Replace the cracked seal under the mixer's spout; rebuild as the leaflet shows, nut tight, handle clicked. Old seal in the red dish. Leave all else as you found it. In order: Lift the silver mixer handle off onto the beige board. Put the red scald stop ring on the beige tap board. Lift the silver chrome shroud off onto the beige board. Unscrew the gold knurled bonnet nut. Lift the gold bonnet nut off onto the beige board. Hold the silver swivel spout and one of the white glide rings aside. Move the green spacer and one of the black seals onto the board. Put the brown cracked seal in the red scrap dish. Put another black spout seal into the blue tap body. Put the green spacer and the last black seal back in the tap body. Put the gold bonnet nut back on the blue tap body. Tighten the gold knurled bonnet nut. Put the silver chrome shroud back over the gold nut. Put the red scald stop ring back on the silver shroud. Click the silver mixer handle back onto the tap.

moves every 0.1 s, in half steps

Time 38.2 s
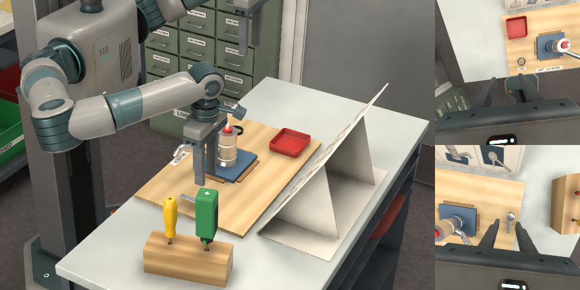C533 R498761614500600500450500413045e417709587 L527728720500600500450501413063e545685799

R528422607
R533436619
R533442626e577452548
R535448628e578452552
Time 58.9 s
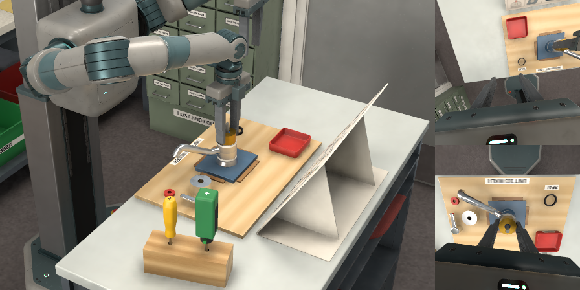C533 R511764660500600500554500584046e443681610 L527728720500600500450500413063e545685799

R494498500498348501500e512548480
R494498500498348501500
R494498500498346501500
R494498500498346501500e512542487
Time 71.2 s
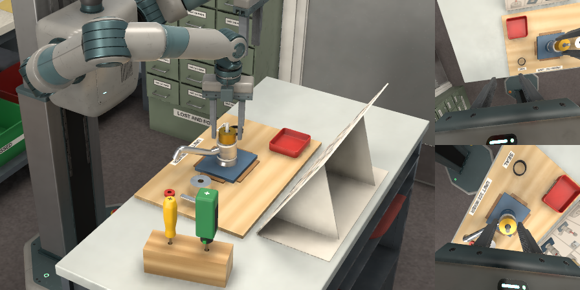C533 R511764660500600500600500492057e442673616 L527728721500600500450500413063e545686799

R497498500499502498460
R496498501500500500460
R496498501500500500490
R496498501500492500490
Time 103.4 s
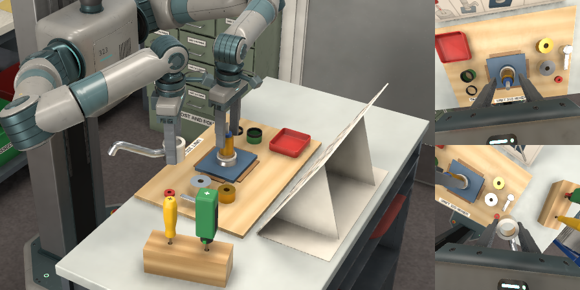C533 R478747613502600500487500401053e401705584 L511766660500600500450500413063e537696741

L500570503
L498554504
L500532503
hold
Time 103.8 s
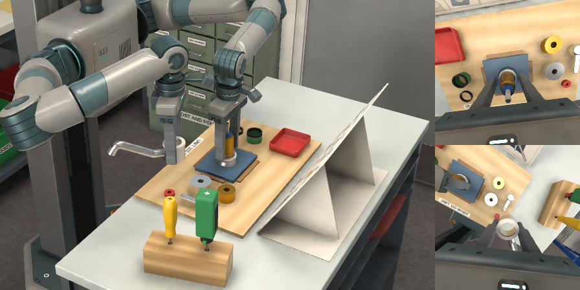C533 R478747613502600500487500401053e401705584 L511776660500600500450500413063e538702741

hold
L498500501500500500460
L498498501500500500460
L500498503500500500460
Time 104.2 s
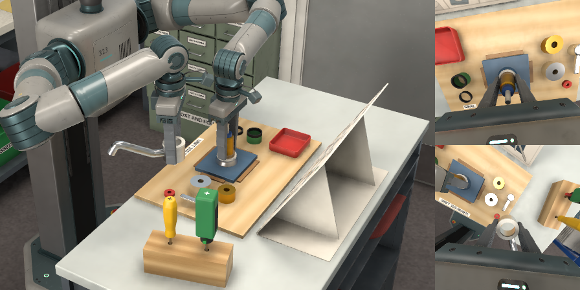C533 R478747613502600500487500401053e401705584 L511777660500600500450500413043e538702741

L498498504500500500490
L498496504500500500490
L498486504500500500490
L500472503
L500452503
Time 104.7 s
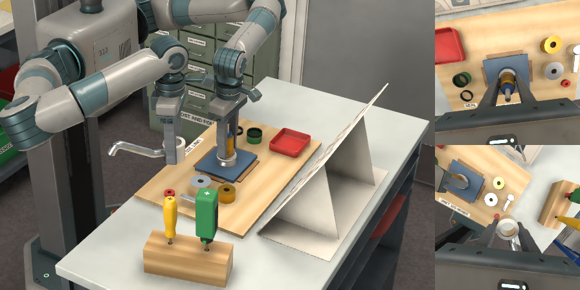C533 R478747613502600500487500401053e401705584 L511775660500600500450500413043e538701741

L500432503
L500414503
L500398503e480444504
L498392504e477444501
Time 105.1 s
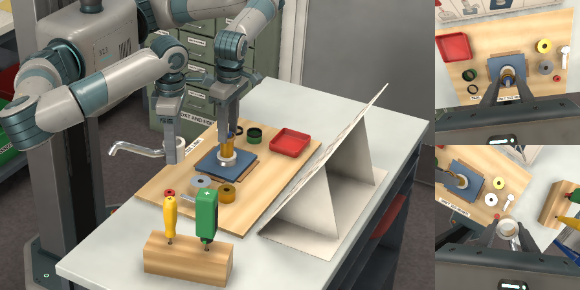C533 R478747613502600500487500401053e401705584 L511761660500600500450500413043e536695742

L502392506e478446505
L520410514
L545434528
L575464542
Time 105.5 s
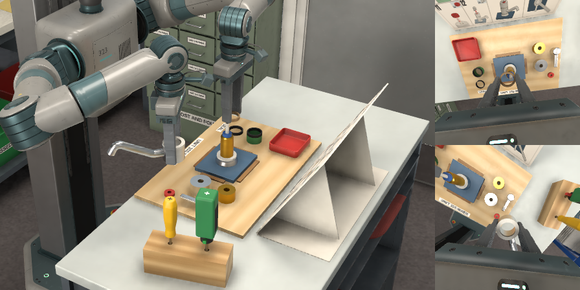C533 R478747613502600500487500401053e401705584 L514749661500600500450500413043e534688744

L599490555
L613516562
L617534566
L615548565e540538563
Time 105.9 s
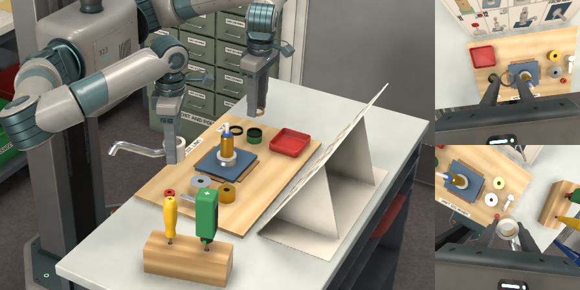C533 R478747613502600500487500401053e402705584 L530749670499600500450500413043e541691754

L613554562
L609562560
L603570557
L583584548
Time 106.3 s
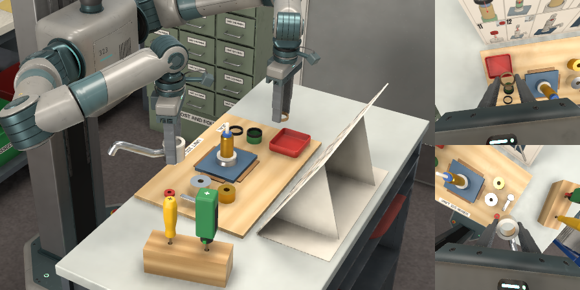C533 R478747613502600500487500401053e401705584 L550761680499600500450500413043e546698764

L559594536
L534586521
L515564511
L504538505
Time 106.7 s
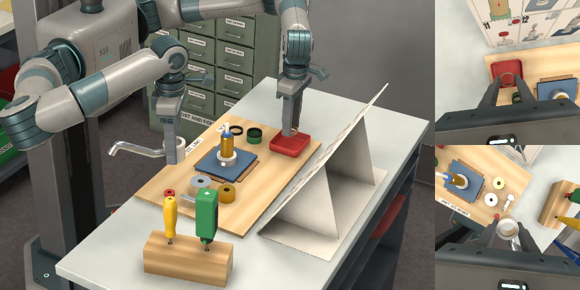C533 R478747613502600500487500401053e401705584 L556774683500600500450500413043e550706768

hold
hold
hold
hold
L500508503
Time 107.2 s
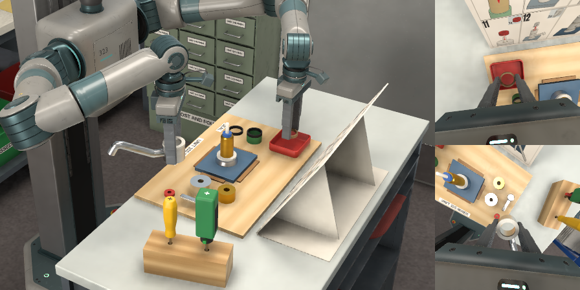C533 R478747613502600500487500401053e401705584 L556775683500600500450500413043e550707768

L500518503
L500530503
L500538503
L500538503
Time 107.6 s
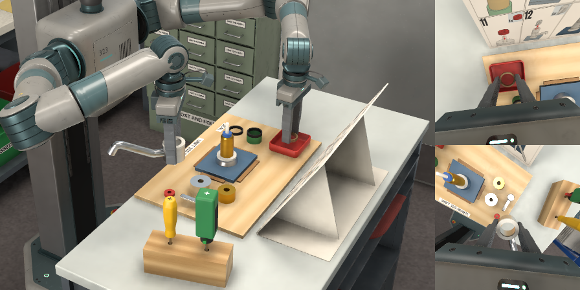C533 R478747613502600500487500401053e401705584 L556779683500600500450500413043e551710768

L500534503499500498514
L500522503
hold
hold
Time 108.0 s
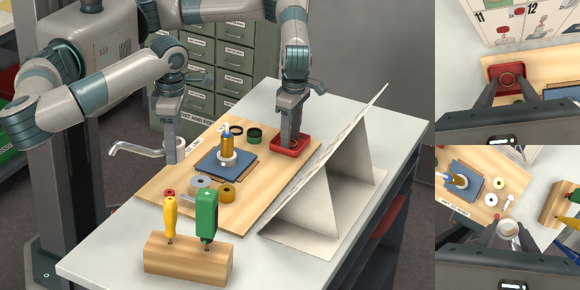C533 R478747613502600500487500401053e401705584 L556784683500600500450500413057e551712769

L500498503
L500484503e498492494
L500466503e495480494
L495436504e492464496
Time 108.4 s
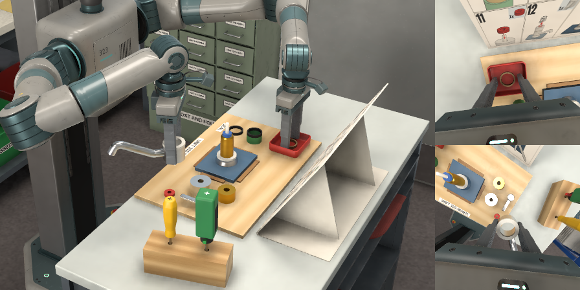C533 R478747613502600500487500401053e401705584 L556783683500600500450500413057e551711769

L488416508e490456501
L466418518e492456512
L438438535500500500503e496462527
L408464549e500472540
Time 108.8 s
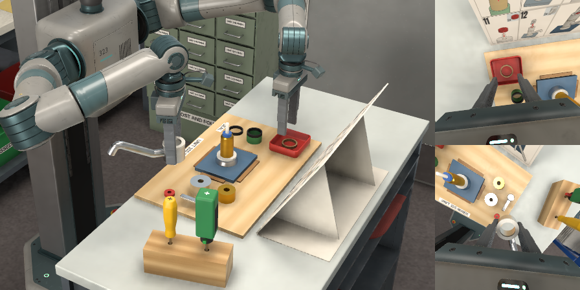C533 R478747613502600500487500401053e401705584 L552771685501600500450500413060e550704771

L386482560e501476544
L372494566
L368498567500500503503
L376502563
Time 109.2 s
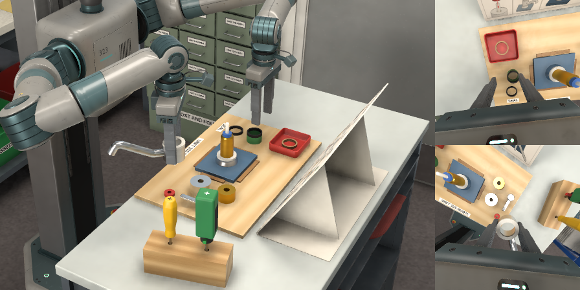C533 R478747613502600500487500401053e401705584 L534769694501600499450500413063e550700778

L390506556
L420516542e499496508
L450524527
L475522516
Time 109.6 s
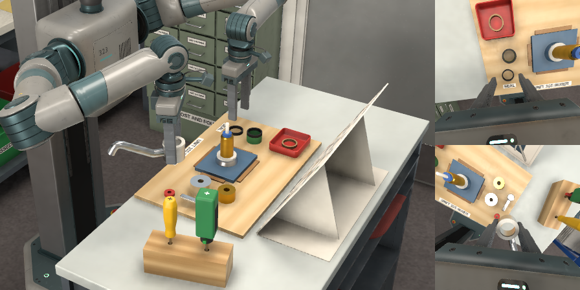C533 R478747613502600500487500401053e401705584 L519771701501600499450500413063e550698781

L488512508501500502500
hold
hold
hold
